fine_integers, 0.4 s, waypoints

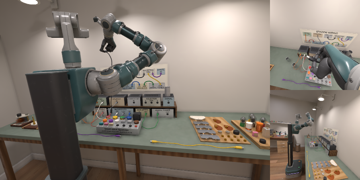R 399 -7 607, 7 56 -82, 99 -17 -3, 2, tips 19 34 106, 18 58 108, 7 46 62, -10 44 55, -23 42 51. Base. Camera -474 -391 529, 96 20 -21, 19 -98 -6
39892,-671,60742,-20477,-17092,-6096,248,1908,3407,10573,1839,5756,10828,653,4554,6168,-1041,4392,5546,-2271,4189,5053,0,0,0

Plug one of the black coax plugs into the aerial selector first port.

39842,-600,60764,-20486,-17103,-6098,0,2024,4470,10050,2071,4540,10130,655,4552,6177,-1077,4387,5516,-2235,4183,5062,124,-3147,-3
